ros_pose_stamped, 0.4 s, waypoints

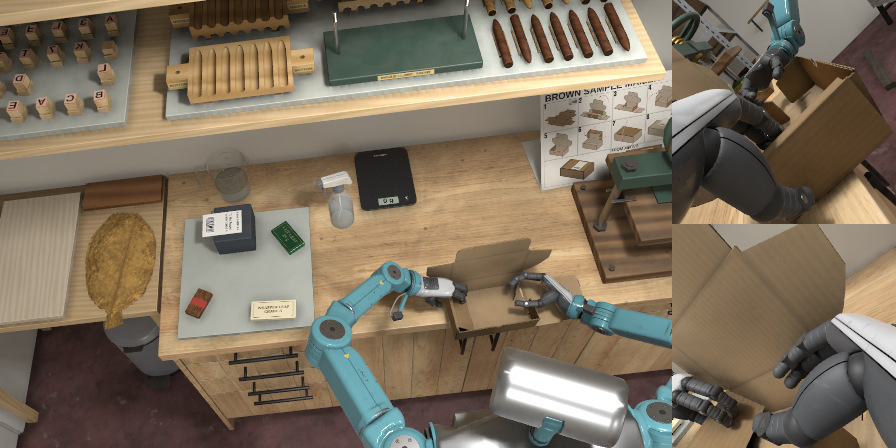R 494 -118 84, -3 99 -10, 100 3 2, 38, tips 15 20 124, 21 73 125, 4 73 126. L 505 57 50, 2 -32 -95, 2 95 -32, 43, tips 15 -22 124, 21 -80 125, 4 -80 125. Base. Camera -240 290 1676, 54 2 -84, -8 -99 -8
right_pose: {position: {x: 0.4937, y: -0.1181, z: 0.0838}, orientation: {x: -0.512, y: -0.537, z: -0.470, w: 0.478}}
right_gripper: {position: 0.0380}
right_thumb: {thumb_x: 0.0152, thumb_y: 0.0200, thumb_z: 0.1243}
right_index: {index_x: 0.0210, index_y: 0.0729, index_z: 0.1252}
right_middle: {middle_x: 0.0039, middle_y: 0.0732, middle_z: 0.1256}
left_pose: {position: {x: 0.5054, y: 0.0574, z: 0.0499}, orientation: {x: 0.007, y: 0.987, z: -0.162, w: 0.012}}
left_gripper: {position: 0.0434}
left_thumb: {thumb_x: 0.0152, thumb_y: -0.0218, thumb_z: 0.1240}
left_index: {index_x: 0.0211, index_y: -0.0804, index_z: 0.1252}
left_middle: {middle_x: 0.0039, middle_y: -0.0799, middle_z: 0.1248}
base: {forward: 0.0000, left: 0.0000, turn_left: 0.000}

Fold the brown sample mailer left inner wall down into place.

right_pose: {position: {x: 0.4884, y: -0.1154, z: 0.0703}, orientation: {x: -0.499, y: -0.550, z: -0.479, w: 0.469}}
right_gripper: {position: 0.0368}
right_thumb: {thumb_x: 0.0146, thumb_y: 0.0202, thumb_z: 0.1243}
right_index: {index_x: 0.0210, index_y: 0.0730, index_z: 0.1251}
right_middle: {middle_x: 0.0019, middle_y: 0.0702, middle_z: 0.1246}
left_pose: {position: {x: 0.5071, y: 0.0639, z: 0.0421}, orientation: {x: 0.005, y: 0.994, z: -0.107, w: -0.001}}
left_gripper: {position: 0.0307}
left_thumb: {thumb_x: 0.0154, thumb_y: -0.0301, thumb_z: 0.1231}
left_index: {index_x: 0.0213, index_y: -0.0735, index_z: 0.1252}
left_middle: {middle_x: 0.0039, middle_y: -0.0768, middle_z: 0.1248}
base: {forward: -0.0003, left: 0.0000, turn_left: 0.000}
